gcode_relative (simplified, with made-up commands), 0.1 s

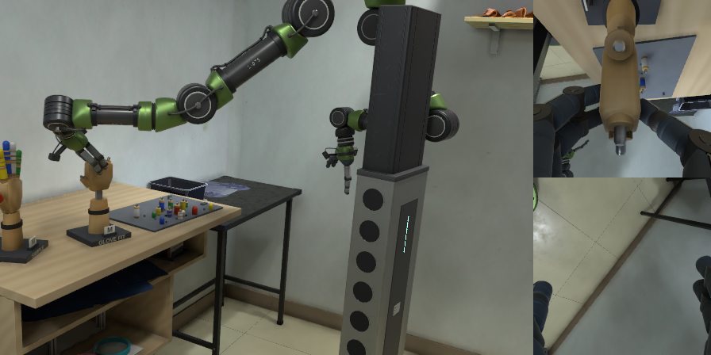R 209 -268 134, 33 -37 -87, 76 -43 48, 126, tips 0 -75 146, 12 74 147, -12 74 147. L 552 543 215, -3 -65 -76, 99 -13 7, 21, tips 0 18 145, 12 -21 146, -12 -19 146. Base. Camera -730 1457 552, 58 -79 -22, -79 -60 7

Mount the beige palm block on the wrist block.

T2 G91 G1 X0.0 Y0.0 Z-4.4 A0.2 B0.1 C0.0 S6.5
